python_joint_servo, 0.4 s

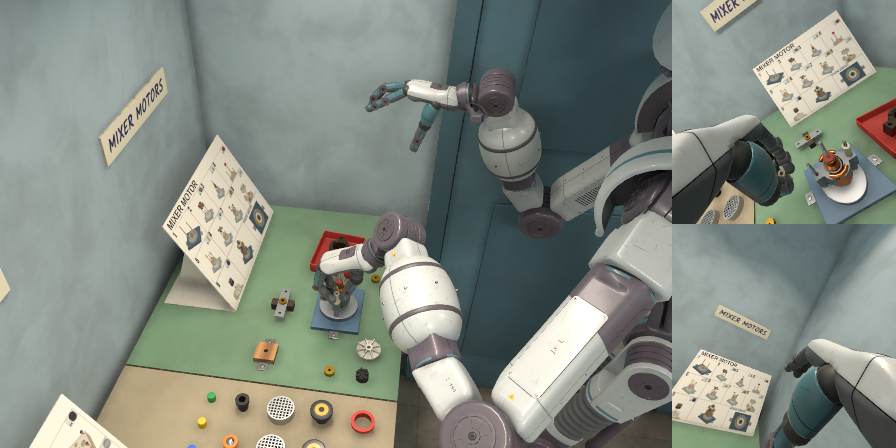R joints 39 6 -23 135 0 -89 24, 627 -8 423, 54 21 -81, 82 9 57, 119, tips 21 -14 152, 30 130 154, 6 130 154. L joints 31 55 -34 125 21 -87 69, 584 315 145, 5 2 -100, -92 -39 -5, 3, tips 22 -46 153, 34 -69 155, 9 -69 154. Torso joints 556. Base. Camera 86 1158 1156, 40 -66 -63, -85 -52 1
right.servo_j([0.676, 0.096, -0.400, 2.352, 0.006, -1.546, 0.413])
right.gripper.move(0.119)
right.move_thumb(0.021, -0.014, 0.152)
right.move_index(0.030, 0.130, 0.154)
right.move_middle(0.006, 0.130, 0.154)
left.servo_j([0.544, 0.968, -0.599, 2.188, 0.369, -1.520, 1.201])
left.gripper.move(0.003)
left.move_thumb(0.022, -0.046, 0.153)
left.move_index(0.034, -0.069, 0.155)
left.move_middle(0.009, -0.069, 0.154)
torso.move(0.556)
base.move(0.000, 0.000, 0.000)

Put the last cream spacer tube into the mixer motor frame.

right.servo_j([0.678, 0.095, -0.401, 2.354, 0.005, -1.548, 0.413])
right.move_middle(0.006, 0.130, 0.155)
left.servo_j([0.633, 0.867, -0.635, 2.165, 0.345, -1.614, 1.174])
left.gripper.move(0.000)
left.move_thumb(0.022, -0.050, 0.152)
left.move_index(0.033, -0.067, 0.154)
left.move_middle(0.008, -0.067, 0.153)
